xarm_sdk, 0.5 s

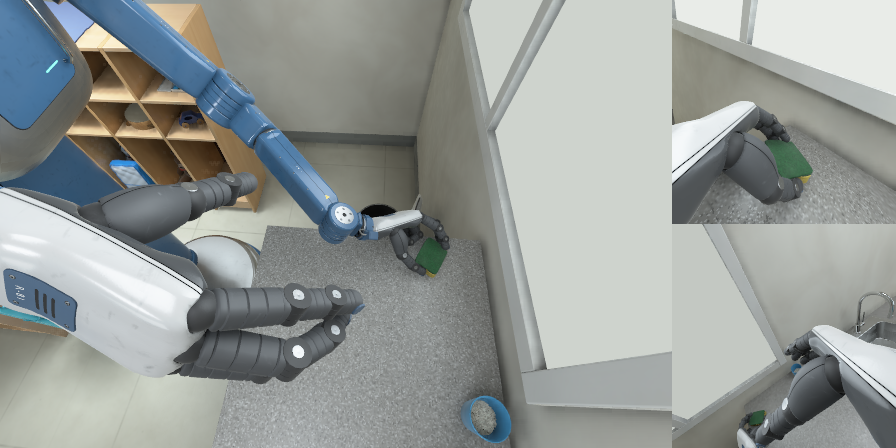R 691 -302 1439, 53 58 -62, 70 -71 -7, 136, tips 21 -16 175, 30 148 177, 6 149 178, -18 150 173, -40 147 146. L 949 -71 934, 68 -42 -60, -59 -80 -10, 73, tips 22 -19 177, 34 -112 178, 9 -114 178, -14 -57 89, -30 -57 80. Camera 762 -423 1690, -9 49 -87, 99 10 -4
right.set_servo_cartesian([691.3, -301.8, 1439.3, -173.6, -51.5, 39.2])
right.set_gripper_position(850)
right.move_thumb(21.3, -15.5, 175.3)
right.move_index(29.9, 148.5, 177.0)
right.move_middle(5.7, 149.2, 177.9)
right.move_ring(-17.8, 149.7, 172.7)
right.move_little(-39.9, 147.0, 145.8)
left.set_servo_cartesian([948.7, -70.8, 933.9, -170.4, -52.5, -44.0])
left.set_gripper_position(453)
left.move_thumb(21.8, -18.7, 176.8)
left.move_index(33.5, -111.6, 178.2)
left.move_middle(9.0, -113.8, 177.9)
left.move_ring(-13.7, -57.2, 88.8)
left.move_little(-29.7, -56.5, 79.7)

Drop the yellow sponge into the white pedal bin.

right.set_servo_cartesian([691.2, -301.5, 1439.4, -173.5, -51.5, 39.2])
right.move_thumb(21.2, -15.5, 175.3)
right.move_index(29.9, 148.4, 177.0)
right.move_middle(5.6, 149.1, 178.0)
left.set_servo_cartesian([948.2, -70.2, 935.5, -170.4, -52.5, -43.9])
left.set_gripper_position(320)
left.move_thumb(21.8, -29.7, 175.4)
left.move_index(32.9, -104.3, 177.6)
left.move_middle(9.1, -107.0, 176.7)
left.move_ring(-14.5, -58.8, 81.0)
left.move_little(-30.1, -58.6, 73.6)
